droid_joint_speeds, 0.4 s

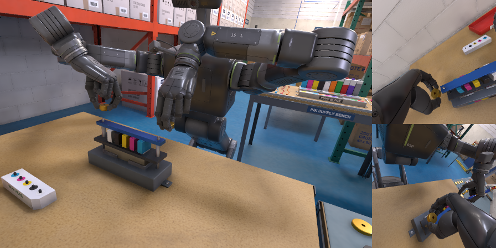R joints 106 38 -78 87 129 -93 -67, 463 -121 964, 1 -1 -100, -55 84 -1, 20, tips 13 29 124, 24 64 125, 6 64 124, -10 43 56, -22 42 51. L joints 124 36 -92 122 75 -93 93, 466 99 966, 0 1 -100, -99 -15 -1, 20, tips 16 -30 124, 24 -64 125, 6 -65 125, -11 -43 56, -22 -42 51. Torso joints 174. Base. Camera 884 333 1161, -84 -38 -38, -44 89 9

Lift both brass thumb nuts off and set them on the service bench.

[-0.08, 0.81, -0.20, 1.05, -0.54, 0.98, 1.31, 0.95, 0.000, 0.013, -0.005, 0.000, -0.005, -0.003, 0.000, -0.005, -0.002, 0.000, 0.000, 0.000, 0.000, 0.000, 0.000, -0.22, 0.73, 0.17, 0.35, 0.21, 0.75, -1.50, 0.95, 0.001, -0.008, -0.003, -0.002, 0.005, -0.002, -0.002, 0.005, -0.003, 0.000, 0.000, 0.000, 0.000, 0.000, 0.000, 0.002, 0.000, 0.000, 0.000]
